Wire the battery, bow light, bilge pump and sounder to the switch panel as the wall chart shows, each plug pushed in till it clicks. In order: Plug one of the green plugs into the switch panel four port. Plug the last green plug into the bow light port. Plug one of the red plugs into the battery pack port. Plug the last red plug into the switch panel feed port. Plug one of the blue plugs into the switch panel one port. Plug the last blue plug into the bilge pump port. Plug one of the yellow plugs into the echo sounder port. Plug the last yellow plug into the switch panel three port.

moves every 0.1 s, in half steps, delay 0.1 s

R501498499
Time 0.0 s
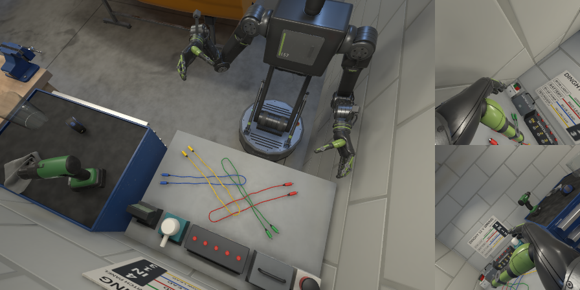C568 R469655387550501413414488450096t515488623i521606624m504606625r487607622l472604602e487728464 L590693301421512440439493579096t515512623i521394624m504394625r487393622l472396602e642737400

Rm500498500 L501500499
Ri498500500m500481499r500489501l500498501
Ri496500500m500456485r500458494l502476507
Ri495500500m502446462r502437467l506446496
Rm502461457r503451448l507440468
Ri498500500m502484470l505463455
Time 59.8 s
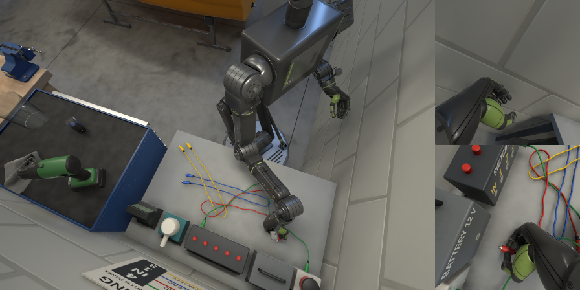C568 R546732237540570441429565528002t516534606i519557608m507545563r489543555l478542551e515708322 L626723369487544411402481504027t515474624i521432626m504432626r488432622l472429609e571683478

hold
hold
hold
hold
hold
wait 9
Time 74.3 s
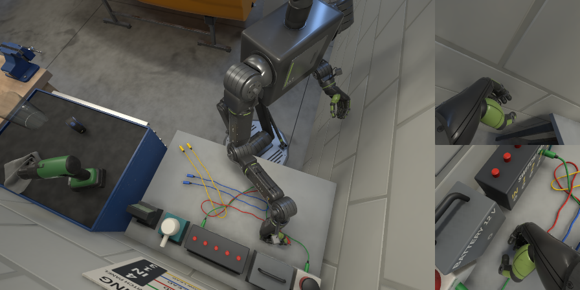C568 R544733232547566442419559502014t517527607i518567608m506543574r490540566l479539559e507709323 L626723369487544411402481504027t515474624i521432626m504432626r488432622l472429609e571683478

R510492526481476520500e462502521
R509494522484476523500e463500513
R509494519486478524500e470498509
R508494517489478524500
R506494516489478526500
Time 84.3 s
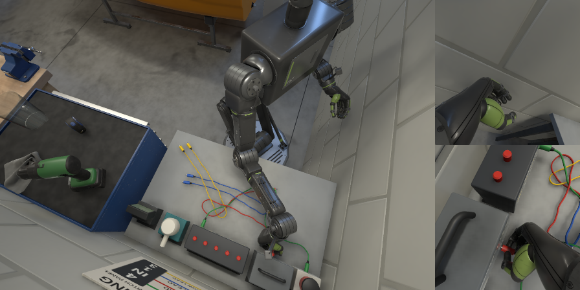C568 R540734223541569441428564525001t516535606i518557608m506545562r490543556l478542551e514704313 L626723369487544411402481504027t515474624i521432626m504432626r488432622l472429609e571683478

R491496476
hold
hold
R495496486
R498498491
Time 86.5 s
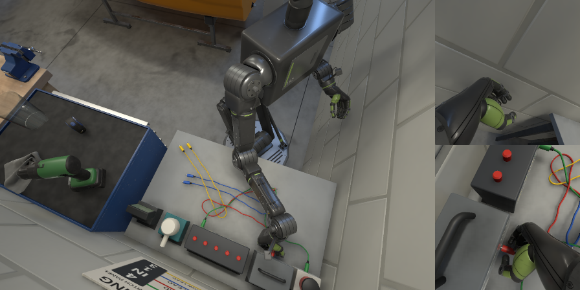C568 R540734223541570441428565526013t517527607i517567608m506544571r490541561l478540556e513704313 L626723369487545411402481504027t515474624i521432626m504432626r488432622l472429609e571683478

R503500506510492496500r500500502
R503498503509494498500r500500502
R501498501504498499500r500500502
Rr500500502
hold
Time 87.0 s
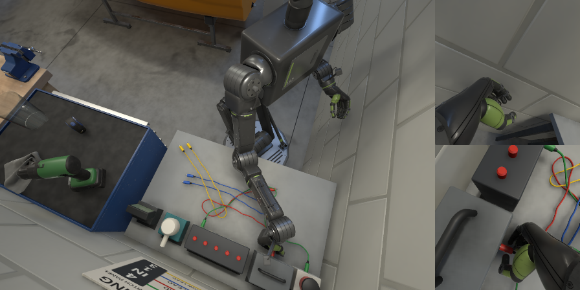C568 R541734224546572449429565527012t517528606i517566608m506544574r490541564l479539560e513703311 L626723369487545411402481504027t515474624i521432626m504432626r488432622l472429609e571683478

hold
Rt500505500i501495500
hold
Ri500495500
Ri500495500
Rt500496500i500495500
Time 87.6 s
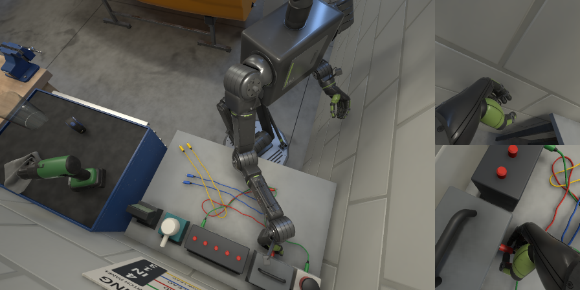C568 R541734224546572449429565527005t517532606i518561608m506544574r490541566l479539560e513703311 L626723369487545411402481504027t515474624i521432626m504432626r488432622l472429609e571683478

Rt500496500i501495500
Rt501502499i501497498
Rt501512495i502491493m500500497r500500498l500501498
Rt502519491i503485489r500500497l501500497
Rt502518491i503484490m500500497r500500497l501500497
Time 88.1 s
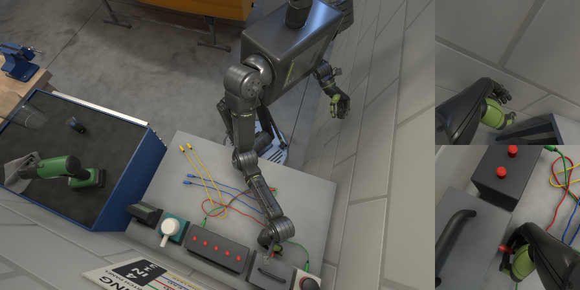C568 R540735224546572449429565527003t518532605i519557607m506544573r490541565l479539559e513703311 L626723369487545411402481504027t515474624i521432626m504432626r488432622l472429609e571683478

Rt502518491i504483490m500500497r500500497l501501497
Rm500500497r500500497l501500498
Ri504482489m500500497r500500497l500500498
Rm500500497r500500497l500500498
hold
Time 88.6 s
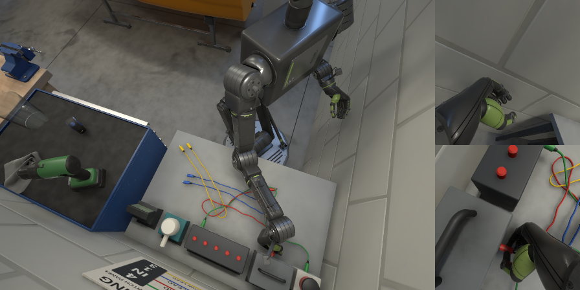C568 R541734224546572449429565527001t518535605i519557607m506544568r490540560l479539555e513703311 L626723369487545411402481504027t515474624i521432626m504432626r488432622l472429609e571683478

R500498497m500500497r500501498l500501498
R499498493
R496496490
R496496487m500501498r499501498l500501499
R496496484
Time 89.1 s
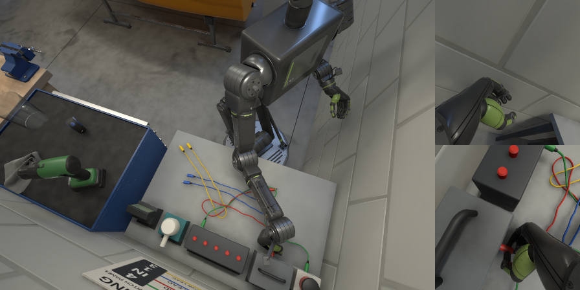C568 R540734224546573449429565527001t517535605i519557607m507544564r490541557l479541552e513703310 L626723369487544411402481504027t515474624i521432626m504432626r488432622l472429609e571683478

hold
hold
R496494481
R497492479
R494492476
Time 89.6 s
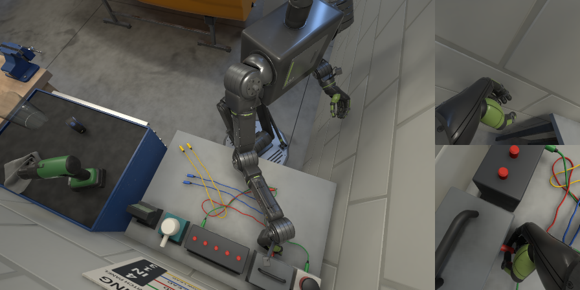C568 R540734224546573449429564528001t516535605i518557607m506545563r490542556l478542551e513702310 L626723369487544411402481504027t515474624i521432626m504432626r488432622l472429609e571683478

R495494477
hold
R496494481
R499494487
R500494494
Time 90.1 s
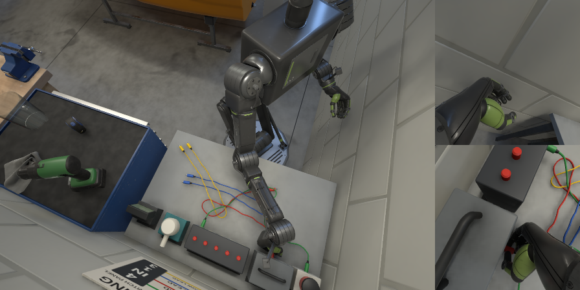C568 R540734223546573449429564528001t516535605i518557608m506545563r490542556l478542551e514702309 L626723369487544411402481504027t515474624i521432626m504432626r488432622l472429609e571683478

R501498501
R503500506
hold
Rt502518489r500501500
hold
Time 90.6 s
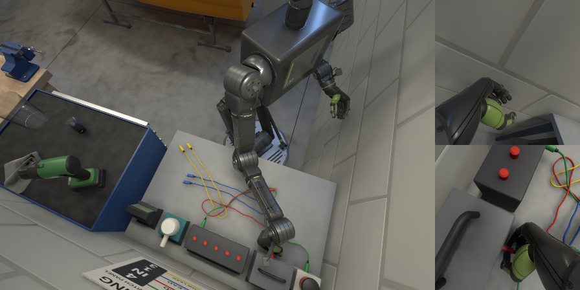C568 R540734223546572449429565527001t517535606i518557608m506545563r490542556l478542551e514703310 L626723369487545411402481504027t515474624i521432626m504432626r488432622l472429609e571683478

hold
Rt501509495i502490495
Rt500499500i500499500r500499500
Rt500498500i500502500
Rt500496501i500503499
Rt500491500i499510499m500499503r500499502l500499501
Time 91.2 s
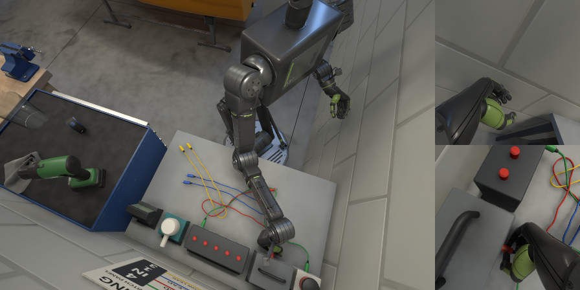C568 R540734224546572449429565527004t518533606i518559608m506545563r490542556l478542551e514703310 L626723369487545411402481504027t515474624i521432626m504432626r488432622l472429609e571683478

Rt499491501i498511499m500499507r500498503l500499504
Rt500496500i499507500m500498507r500499506l500499503
Ri500501500m500500506r500500504l501498503
R494490505m500500505r500500503l501498503
R484474515500498500500t500501500r500500502l501499503
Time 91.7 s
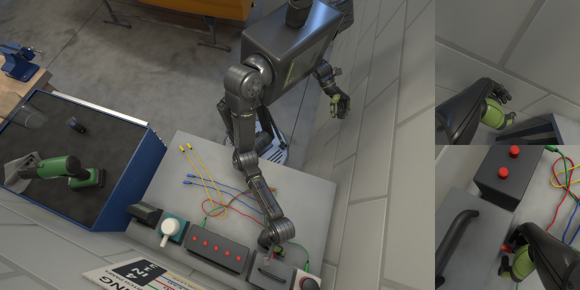C568 R540734224546572449429565527016t517525607i517569607m507543571r490540562l478539556e514703311 L626723369487545411402481504027t515474624i521432626m504432626r488432622l472429609e571683478

R480460529500490500500r500500502
R487452542497480500500r500500502l500500502
R492456548494472500500r500500502e459512524
R495470545490468501500
R496484539486466502500r500500501
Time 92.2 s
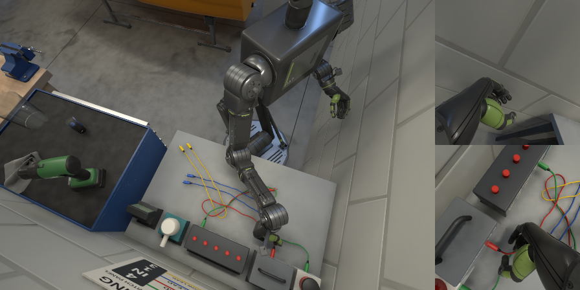C568 R537724234554571455425565513015t517526607i517568607m506543574r490540565l478538559e507705315 L626723369487544411402481504027t515474624i521432626m504432626r488432622l472429609e571683478

R496494537483468502500
R497500535482470501500
R497502532482470501500
R497504532483468502500
R496504534481468504500
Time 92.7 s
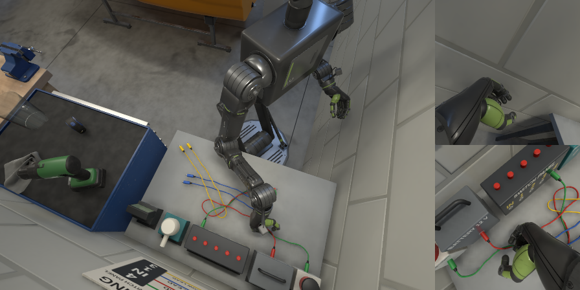C568 R536723244565565462425563479015t517526607i517568607m506543574r490540566l478538559e494709328 L626723369487544411402481504027t515474624i521432626m504432626r488432622l472429609e571683478

R494504532481470504500e444494549
R496502531481470504500e444490546
R499502531481470504500e449488545
R497504532481470504500
R497504532483468505500
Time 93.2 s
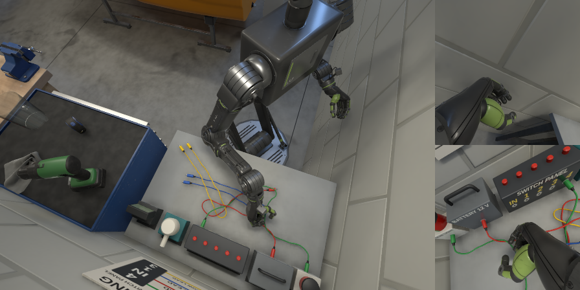C568 R535724254573562471434553447015t517526607i517568607m506543574r490540566l478538559e480707341 L626723369487544411402481504027t515474624i521432626m504432626r488432622l472429609e571682478

R497504532483468505500
R499506531483470505500
R499506531484470506500
R499506531483470508500
R497504530483468508500
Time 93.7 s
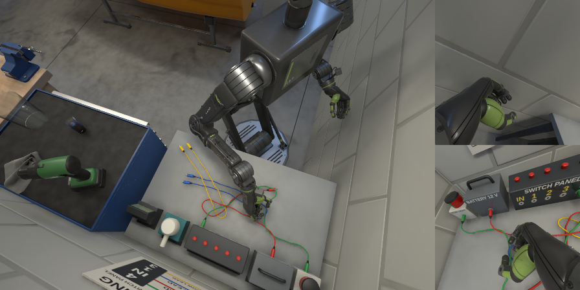C568 R535725263576563483451539422015t517526607i517568607m506543574r490540566l478538559e467701351 L626723369487544411402481504027t515474624i521432626m504432626r488432622l472429609e571682478

R499504531484468506500
R499506531483470508500
R499506531483470508500e454458507
R499504531484470509500
R499504531484470509500
